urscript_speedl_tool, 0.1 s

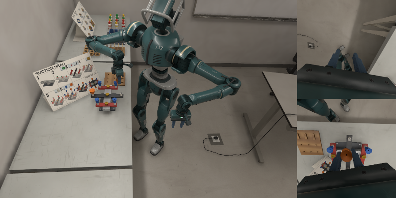R -146 909 1039, -2 100 0, 33 1 -95, 31. L 241 928 684, -1 100 -1, -100 -1 -8, 40. Base. Camera 1970, 5 72 69, 100 -7 0

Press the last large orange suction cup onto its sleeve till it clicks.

speedl(in_tool([0.029, 0.031, 0.151, 0.00, 0.00, 0.00]), a=5) # right
rq_move(204) # right
speedl(in_tool([0.000, 0.000, 0.000, 0.00, 0.00, 0.00]), a=5) # left
rq_move(161) # left
set_base([0.000, 0.000, 0.00])
